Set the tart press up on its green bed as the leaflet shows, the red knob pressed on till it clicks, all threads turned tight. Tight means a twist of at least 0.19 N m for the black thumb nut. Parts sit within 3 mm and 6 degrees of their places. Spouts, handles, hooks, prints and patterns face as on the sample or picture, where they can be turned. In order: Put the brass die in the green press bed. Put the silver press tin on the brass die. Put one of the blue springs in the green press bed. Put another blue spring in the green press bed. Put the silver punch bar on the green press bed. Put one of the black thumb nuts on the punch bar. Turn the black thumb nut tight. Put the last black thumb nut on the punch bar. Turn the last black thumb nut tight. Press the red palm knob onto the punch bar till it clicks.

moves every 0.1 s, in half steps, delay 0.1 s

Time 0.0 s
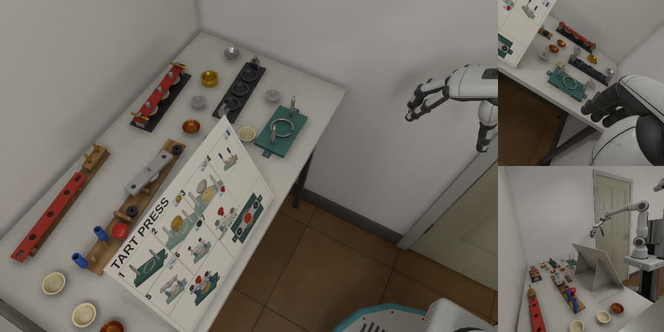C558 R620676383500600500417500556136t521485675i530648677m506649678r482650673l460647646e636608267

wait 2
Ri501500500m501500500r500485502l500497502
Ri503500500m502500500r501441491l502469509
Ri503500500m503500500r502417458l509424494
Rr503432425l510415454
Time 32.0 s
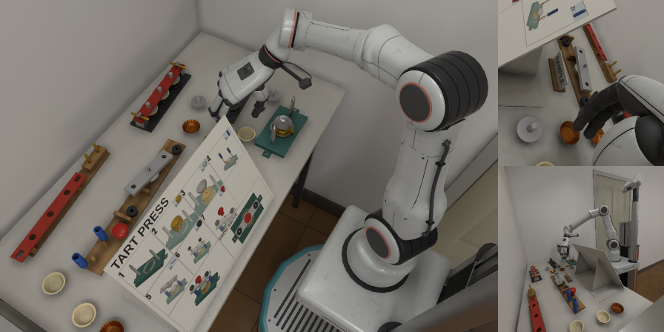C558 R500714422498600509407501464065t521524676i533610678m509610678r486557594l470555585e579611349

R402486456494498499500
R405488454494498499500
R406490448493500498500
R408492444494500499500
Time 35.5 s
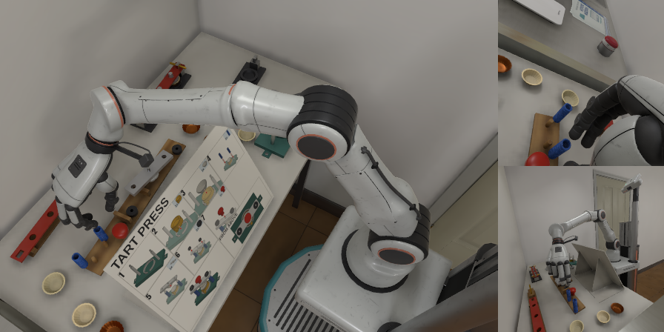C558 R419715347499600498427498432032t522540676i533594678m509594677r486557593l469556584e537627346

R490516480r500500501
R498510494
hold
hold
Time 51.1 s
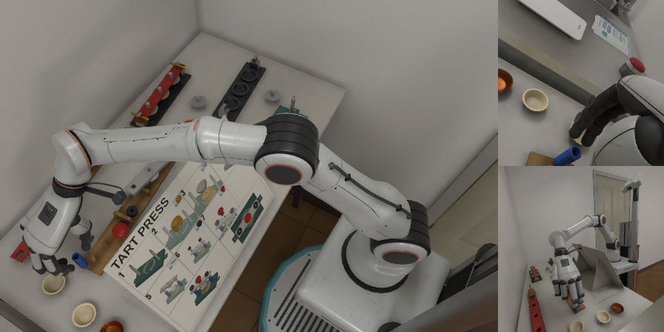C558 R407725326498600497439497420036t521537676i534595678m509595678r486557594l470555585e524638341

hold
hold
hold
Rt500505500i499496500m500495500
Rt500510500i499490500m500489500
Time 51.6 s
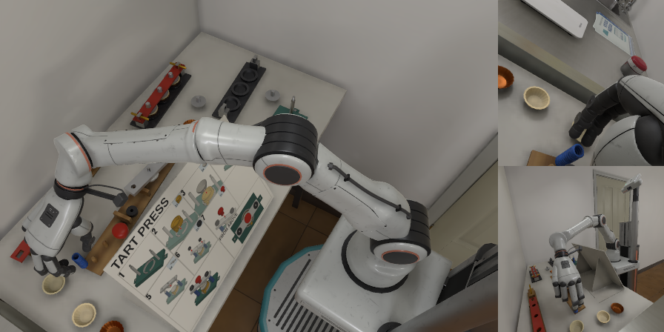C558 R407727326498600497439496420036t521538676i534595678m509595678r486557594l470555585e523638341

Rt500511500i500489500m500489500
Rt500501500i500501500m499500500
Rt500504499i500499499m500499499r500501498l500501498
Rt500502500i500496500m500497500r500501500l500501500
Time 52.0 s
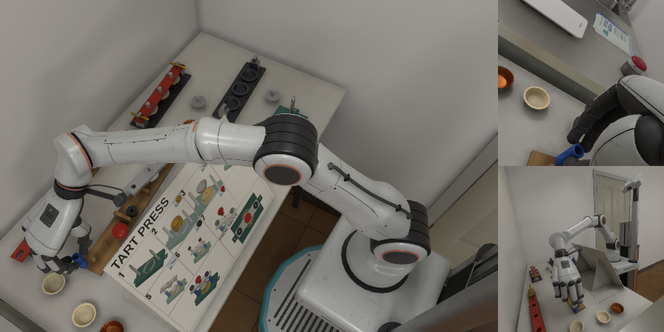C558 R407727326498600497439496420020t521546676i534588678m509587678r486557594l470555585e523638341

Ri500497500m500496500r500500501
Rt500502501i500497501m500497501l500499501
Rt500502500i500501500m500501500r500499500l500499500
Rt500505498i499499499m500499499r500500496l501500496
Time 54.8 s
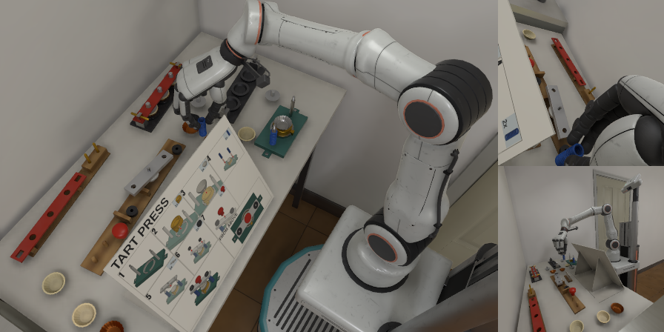C558 R481697408496600500402496480011t522550676i533583678m509583678r486561580l469559572e578610343

R593488560500520497500t499506498i500498500
R593490557500520497500
R593492557500520497500
R593494557500520497500
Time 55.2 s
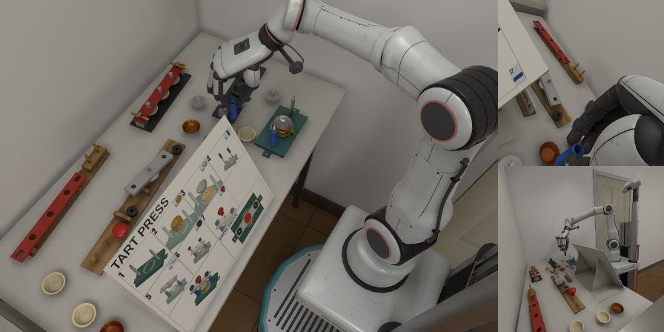C558 R501695421495600500400495495011t522551676i534584678m509583678r486561580l469559572e584609340

R595494556500520497500
R597496555500520497500
R595500553500518497500
R594506555500518497500
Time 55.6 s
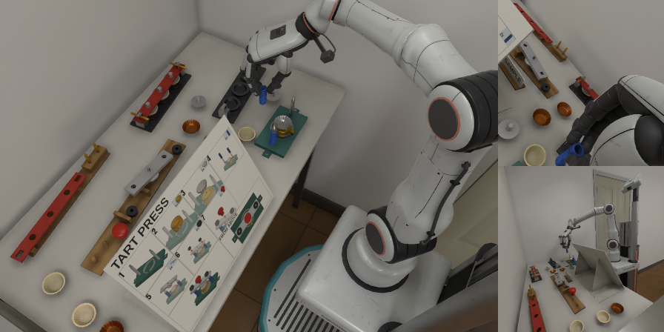C558 R521694433495600500401495510011t522551676i534584678m509583678r486561580l469559572e587609338

R590512553500518497500
R581518547500518497500
R559522535500514497500
R535526523
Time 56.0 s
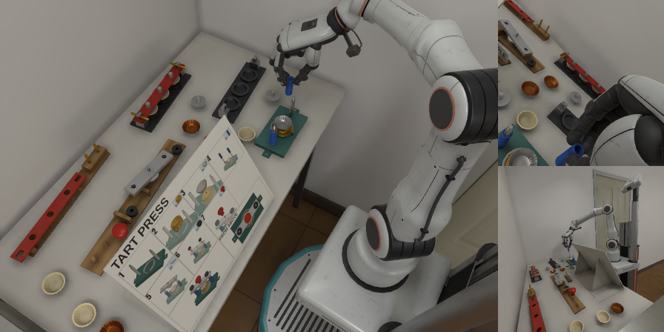C558 R540697443495600501403495523011t521551676i534584678m509583678r486561580l469559572e588609341

R516522511502502496500
R505510504
hold
hold
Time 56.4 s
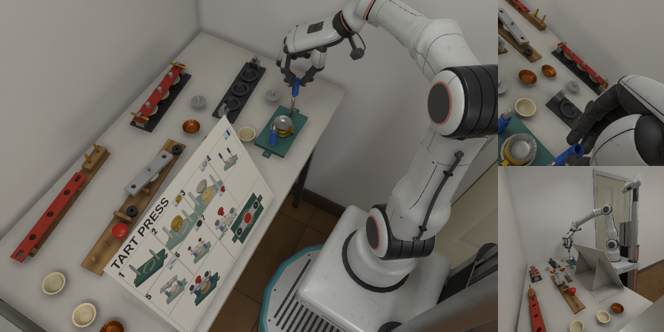C558 R543701446497600501403496525011t521551676i534584678m509583678r486561580l469559572e588609343

hold
hold
R498500497
hold
hold
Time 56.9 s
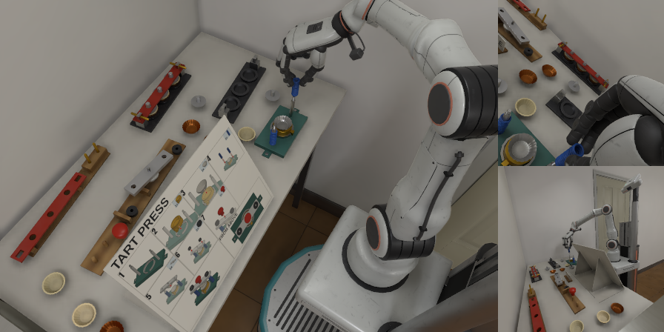C558 R543701445497600501403497525011t521551676i534584678m509583678r486561580l469559572e588609343

hold
R502506499497502502500
R504514499496502505500
R504520499
R500524497
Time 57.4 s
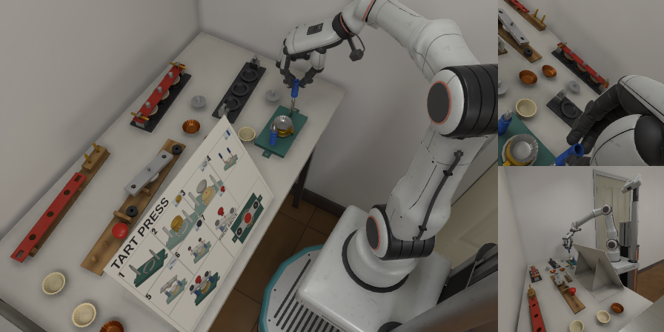C558 R543702445495600500404495526011t521551676i534584678m509583678r486561580l469559572e588609344

R499532498
R499538498
R502548499
R502556499
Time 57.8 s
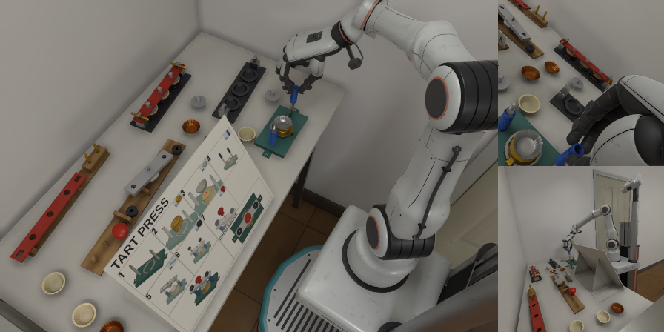C558 R543709445495600500404495526011t521551676i534584678m509583678r486561580l469559572e588610346

R502556499
R499552498
R499538498
R500522497
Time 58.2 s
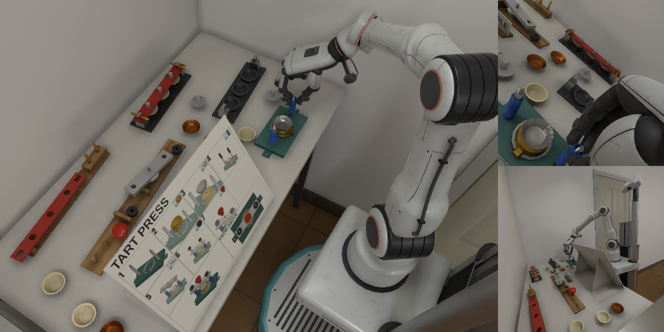C558 R543721445495600499404495526011t521551676i534584678m509583678r486561580l469559572e587611351

R502508499
hold
hold
hold
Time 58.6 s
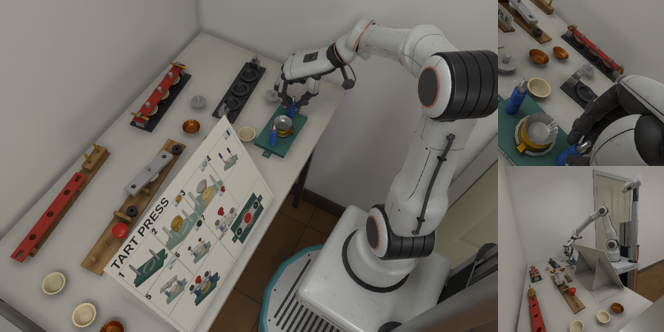C558 R543725445495600500404495526011t521551676i534584678m509583678r486561580l469559572e587611353

Rt499503499i500499499m500498499
Rt500501500i500499500m500499500
Rt500499500i500501500m500501500
Rt500498500i500502500m500502500
Rt500498500i500503500m500503500
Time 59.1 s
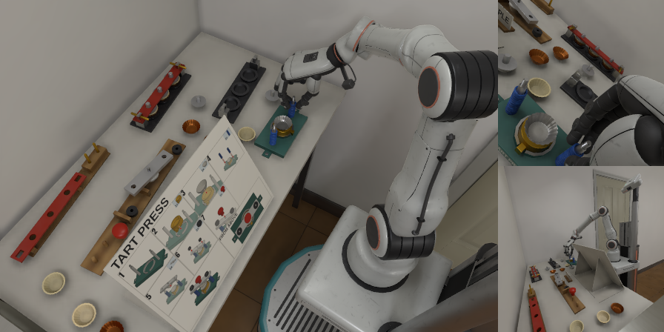C558 R543725445495600500404495526012t521550676i534584678m509583678r486561580l469559572e587611353

Rt500497500i500503500m500503500
Rt500492500i500508500m500509500r500499502l501498504
R499498498t500486500i500513500m500513500r500497509l500498504
Rt500485500i500514500m500515500r500499507l501498508
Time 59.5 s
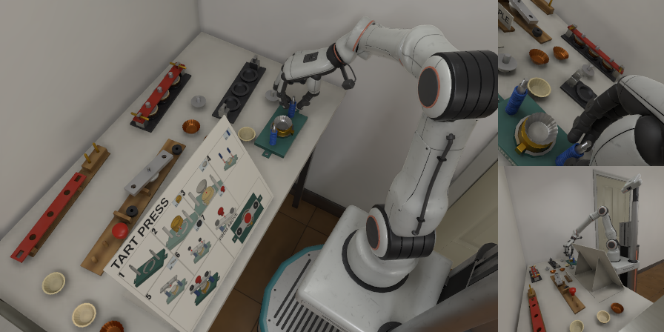C558 R543725445495600500404495526022t521545676i534589678m509588678r486560580l469559573e587611353

Rr500499504l501498506
Rt500495500r500500503l500500504
Rl500500503
Rr500500503
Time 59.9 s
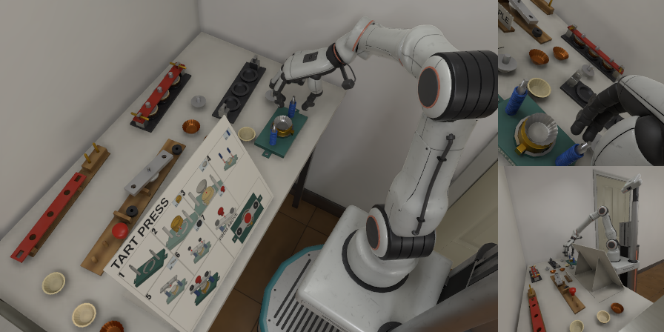C558 R543725445495600500404495526051t521531676i534602678m509603678r486558588l469556581e587611353

Rr500500503l501500502
R498492497l501500502
R491480494r500499502l501499501
R475466484499502498500
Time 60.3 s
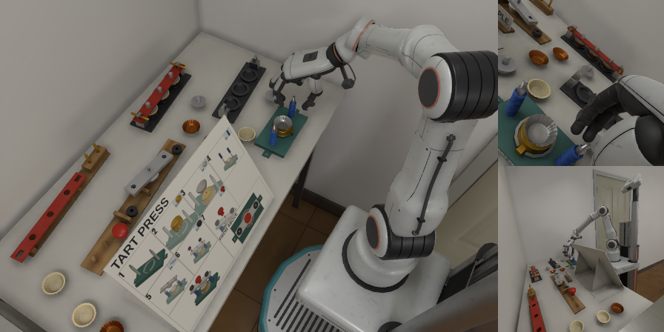C558 R542724445495600500404495526052t521530676i534603678m509603678r486558592l470556584e587611352

R455454474499504498500r500499501
R437446463500506497500
R425446457500506497500
R418448454500506497500
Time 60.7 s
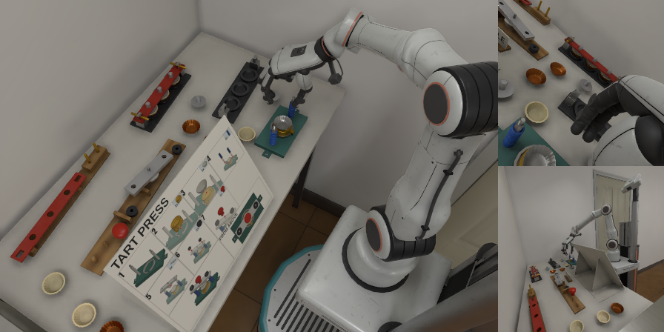C558 R532714439497600499404497529052t521530676i534603678m509603678r486557593l470555584e587609344

R418450454500506497500
R417452453500506497500
R415452451500508497500
R417456453500508497500
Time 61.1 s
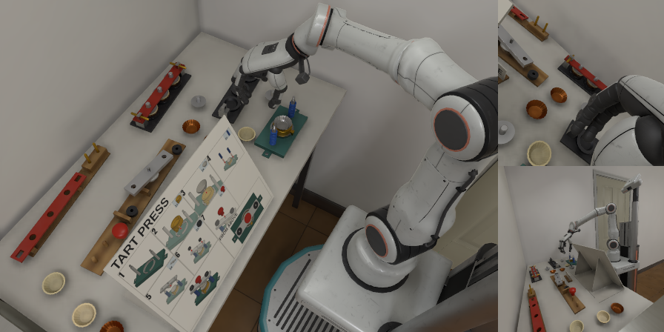C558 R514704429500600500406500534052t521530676i534603678m509603678r486557593l470555584e588608334

R414456452500508497500
R414458452499508498500
R413458451500508500500
R414462449499506498500
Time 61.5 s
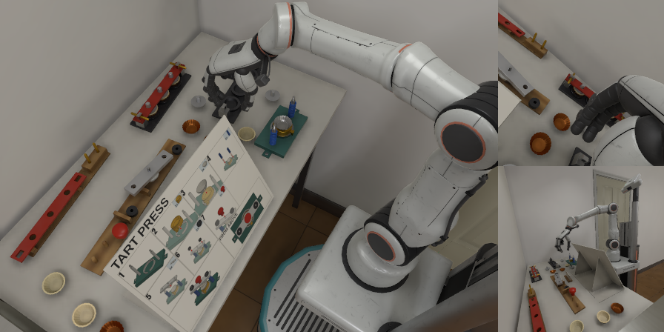C558 R495694418503600500408503540052t521530676i534603678m509603678r486557593l470555584e588608331

R414462449499506498500
R413464451499508498500
R411464452499508498500
R413466451499508498500
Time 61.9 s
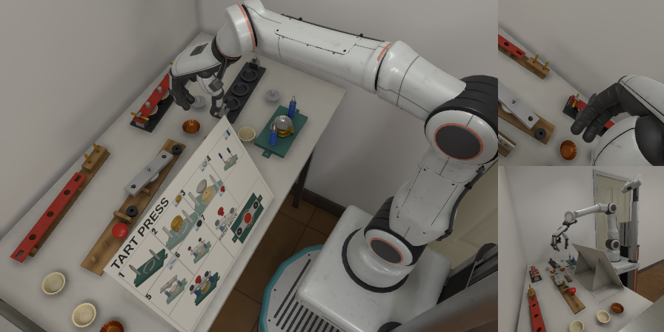C558 R476686407506600499411506545052t521530676i534603678m509603678r486557593l470555584e585608334

R413468451500508497500
R411470449500506497500
R410472450499506498500
R414476452499508498500
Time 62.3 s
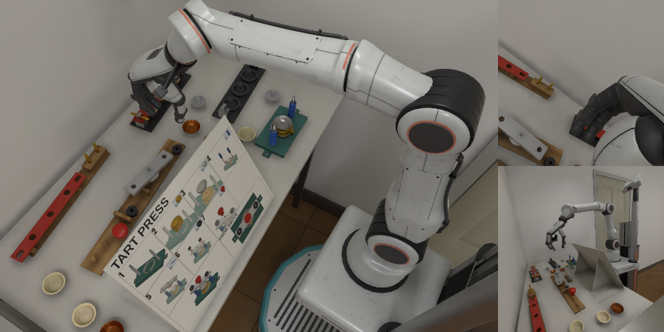C558 R457680397509600499414509550052t521530676i534603678m509603678r486557593l470555584e575610338

R418484454499508498500
R435498464
R456514475500502500500
R480534487498502501500
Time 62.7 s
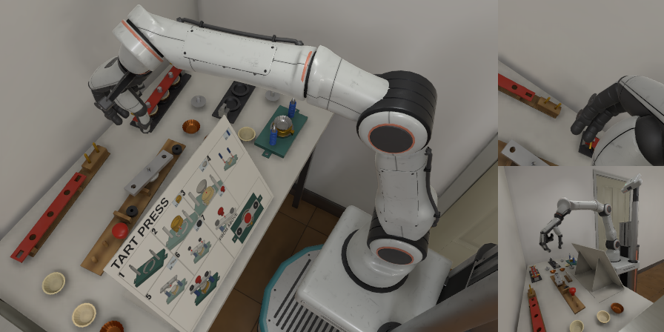C558 R440678388511599498416511554052t521530676i534603678m509603678r486557593l470555584e562613340

R496554495
R504576499
R506592501
R506602501
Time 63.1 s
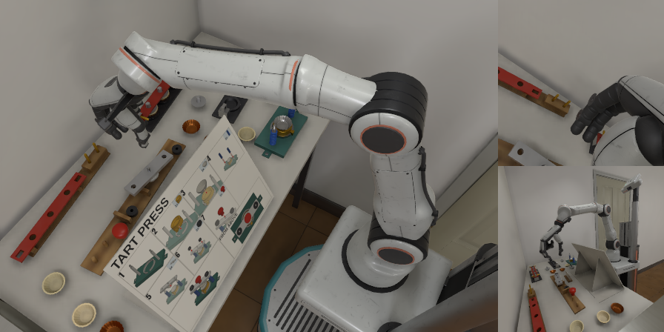C558 R438692387511599497417511554052t521530676i534603678m509603678r486557593l470555584e559614341

R504606502
R504600502
R504592499
R504576499
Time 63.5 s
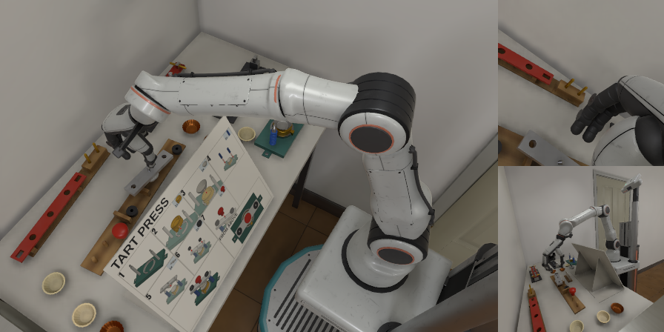C558 R438714387511599497417511554052t521530676i534603678m509603678r486557593l470555584e555616342

R503550500
R503526500
hold
hold
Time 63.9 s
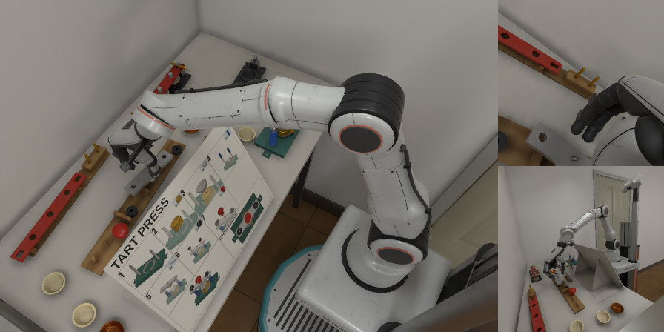C558 R439724387511599497417511554052t521530676i534603678m509603678r486557593l470555584e552617343

R503496500
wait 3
R504496502
hold
hold
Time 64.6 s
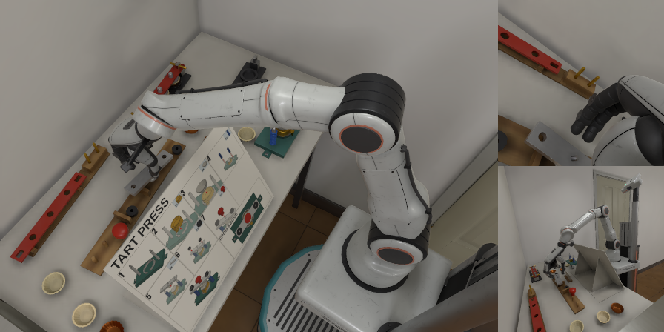C558 R439724387511599497417511554052t521530676i534603678m509603678r486557593l470555584e552617343

R503498500
hold
R503500500
R503508500502500499500
R503518500503500498500
R503528500
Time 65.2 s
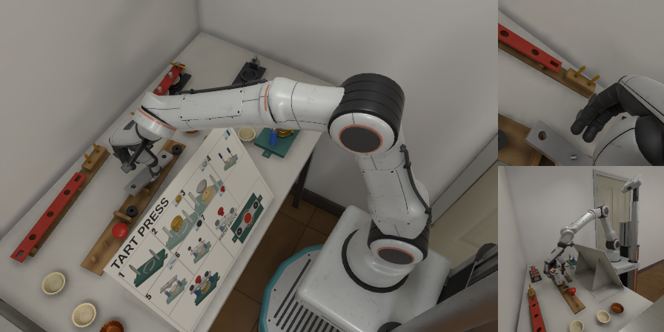C558 R439726387512599497417511554052t521530676i534603678m509603678r486557593l470555584e552617343

R503532500503500500500
R504526499
R504516499
R503506500
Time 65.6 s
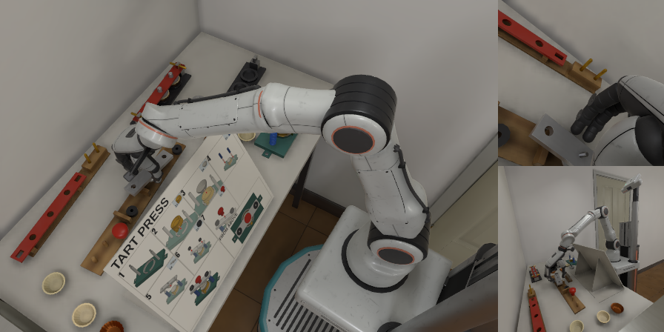C558 R439732387512599499417511555052t521530676i534603678m509603678r486557593l470555584e550619344

hold
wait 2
Rt500505500i500494500m500495500
Rt500511500i500489500m500489500
Rt500511500i500488500m500488500
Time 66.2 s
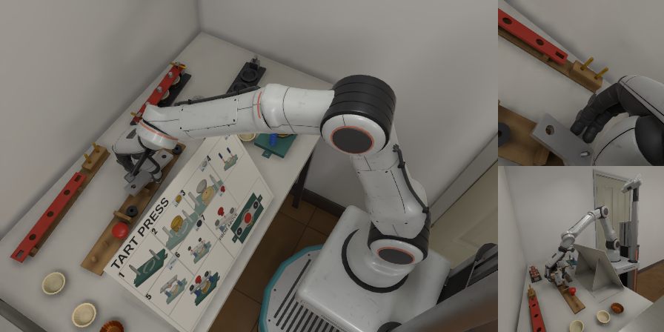C558 R439732387512599499417510554046t521533676i534599678m509600678r486557593l470555584e549619344

Rt500509500i500494500m500495500
Rt500503499i499498499m500498499
Rt502514496i499493498m499493497r500500497l500501497
Rt503525492i498487496m499488495r500500496l501500496
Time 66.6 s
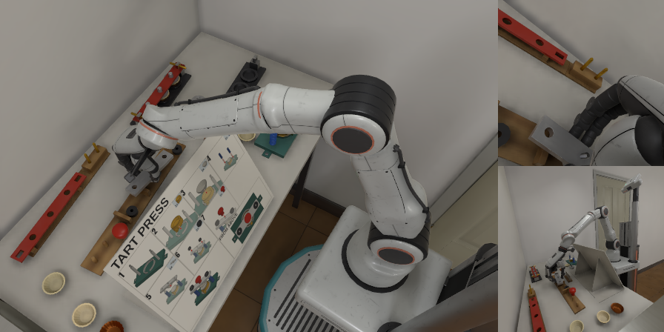C558 R439732387512599499417510554034t521539677i534593678m509594678r486557593l470555584e549619344

Rt503528491i498485495m499486494r500500496l501501496
R503490500t503529491i498484495m499484494r500500496l501501496
R505476504t503528491r500500496
R516458511r500501496l500501497
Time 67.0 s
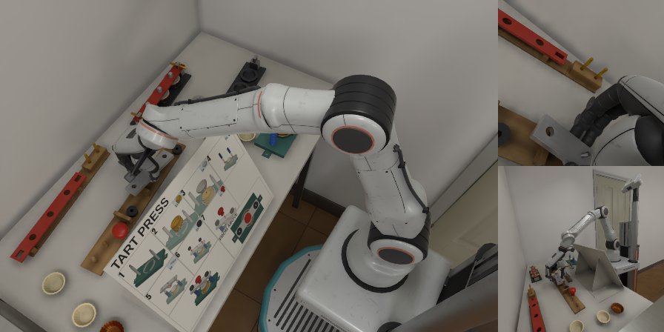C558 R439732387512599499417511555031t521541676i534592678m508594678r486557587l470556579e550619344

R532442526m500483493r500501496l500501497
R550436540502500499500
R565440549502498499500r499501496l500501497
R575450553
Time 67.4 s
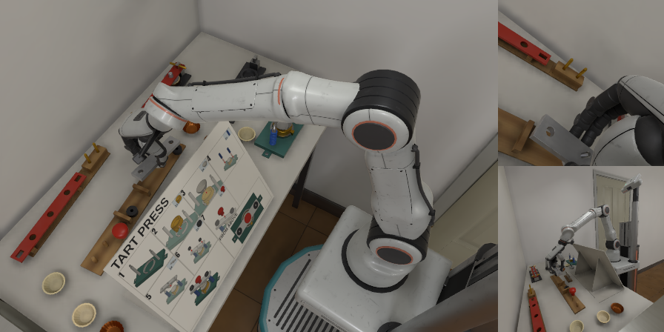C558 R447720394512599500417510554031t521541676i534592678m509594678r486558583l470558575e557615343

R581460554500498497500
R585468553502498496500r500502498l500501498
R588472554
R589474551503498498500
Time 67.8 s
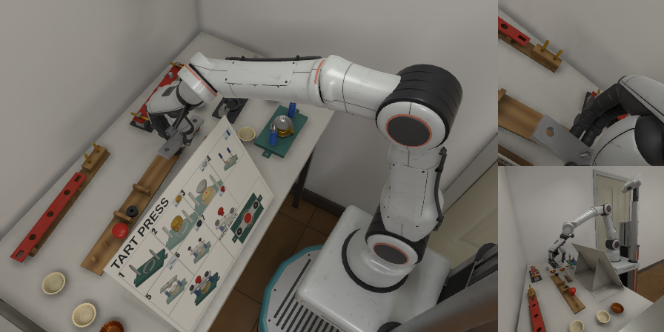C558 R464712405512599501416510553031t521541676i534592678m509594678r486559580l469559573e569611342

R591478547
R594482545502498496500
R597484542502498496500
R597486539
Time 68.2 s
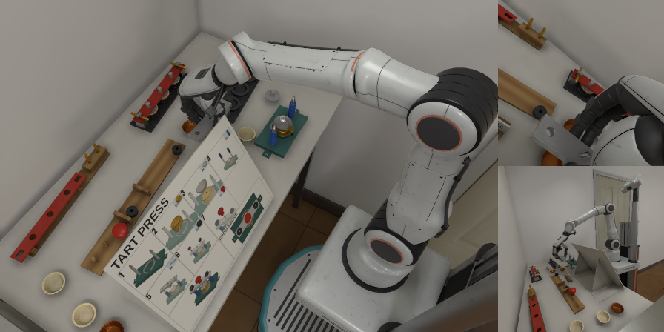C558 R484708416513599503415510552031t521541676i534592678m509594678r486560579l469559572e580609338

R598490536503498498500
R598494534
R601498531502498496500
R600500527502496496500
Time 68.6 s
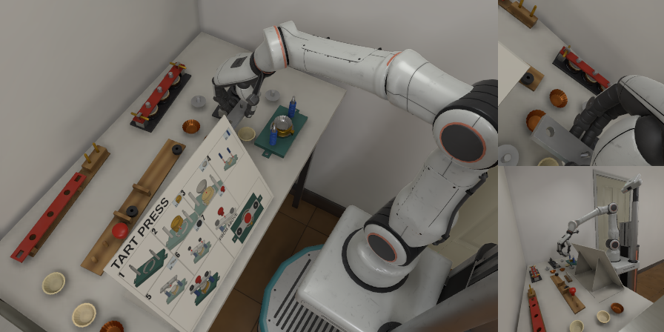C558 R505706423513599505414509551031t521541676i534592678m509594678r486560579l469559572e588608332

R602504526
R597510522
R590518517500498497500
R568522511502498496500
